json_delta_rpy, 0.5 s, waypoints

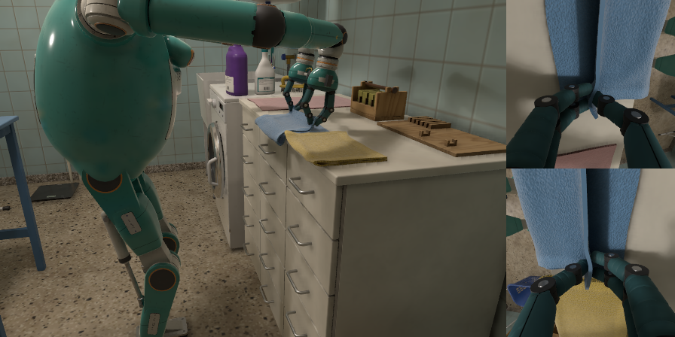R 530 -129 899, -20 -1 -98, 98 0 -20, 0, tips 0 -9 147, 12 8 148, -12 7 147. L 536 80 900, -22 0 -98, -98 1 22, 0, tips 0 7 147, 12 -5 147, -12 -5 147. Base. Camera 129 -1150 1133, 20 92 -34, 98 -21 -1

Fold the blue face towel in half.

{"right": {"position": {"x": 15.8, "y": -0.7, "z": -10.9}, "rotation": {"roll": 0.2, "pitch": 2.6, "yaw": -0.1}, "thumb": {"thumb_x": 0.0, "thumb_y": 16.4, "thumb_z": -7.8}, "index": {"index_x": 0.0, "index_y": -13.4, "index_z": -5.5}, "middle": {"middle_x": 0.0, "middle_y": -11.4, "middle_z": -4.9}}, "left": {"position": {"x": 15.6, "y": -0.4, "z": -10.9}, "rotation": {"roll": 0.4, "pitch": 2.9, "yaw": 0.1}, "thumb": {"thumb_x": 0.0, "thumb_y": -16.7, "thumb_z": -8.4}, "index": {"index_x": 0.0, "index_y": 12.7, "index_z": -5.7}, "middle": {"middle_x": 0.0, "middle_y": 12.2, "middle_z": -5.8}}, "base": {"forward": 0.0, "left": -0.1, "turn_left": 0.0}}
